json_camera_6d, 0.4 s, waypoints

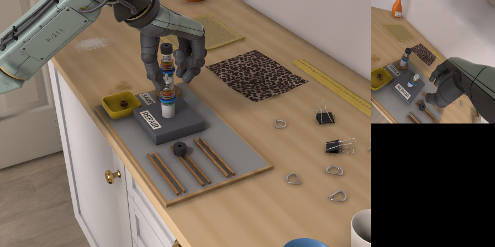R -25 -86 1062, 2 82 57, 77 -37 51, 35, tips 19 30 148, 30 85 150, 8 83 150, -13 49 79. Camera 1582, -2 -83 -56
{"arm": {"position": [-0.025, -0.086, 1.062], "rotation": [-0.632, -0.425, 0.647, 0.774, -0.374, 0.511], "gripper": 0.035, "thumb": [0.019, 0.030, 0.148], "index": [0.030, 0.085, 0.150], "middle": [0.008, 0.083, 0.150], "ring": [-0.013, 0.049, 0.079]}}

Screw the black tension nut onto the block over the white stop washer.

{"arm": {"position": [-0.014, -0.010, 1.059], "rotation": [-0.539, -0.464, 0.703, 0.842, -0.315, 0.438], "gripper": 0.034, "thumb": [0.020, 0.029, 0.148], "index": [0.031, 0.082, 0.150], "middle": [0.008, 0.083, 0.150], "ring": [-0.014, 0.048, 0.080]}}
